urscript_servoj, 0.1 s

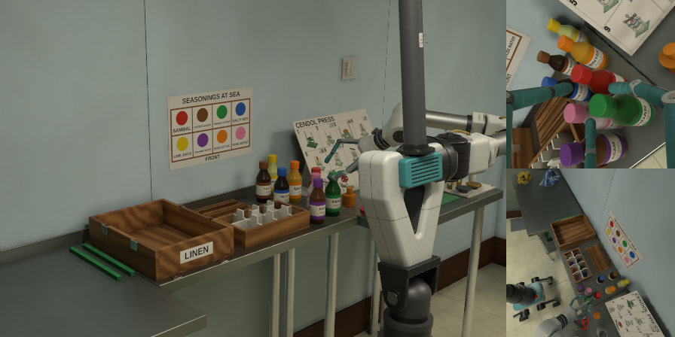R joints 96 94 -79 134 -114 50 37, 552 -297 975, 79 17 -59, -57 -12 -81, 55, tips 0 -34 199, 29 17 200, -29 17 199. Torso joints 247. Base. Camera -880 1228 1555, 74 -61 -27, -64 -77 1
servoj([1.6732, 1.6454, -1.3869, 2.3333, -1.9846, 0.8674, 0.6485])
rq_move(175)
set_thumb([0.000, -0.034, 0.199])
set_index([0.029, 0.017, 0.200])
set_middle([-0.029, 0.017, 0.199])
set_torso([0.247])
set_base([0.000, 0.000, 0.0000])

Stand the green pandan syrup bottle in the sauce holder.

servoj([1.6558, 1.6478, -1.4012, 2.3375, -2.0148, 0.8473, 0.6645])
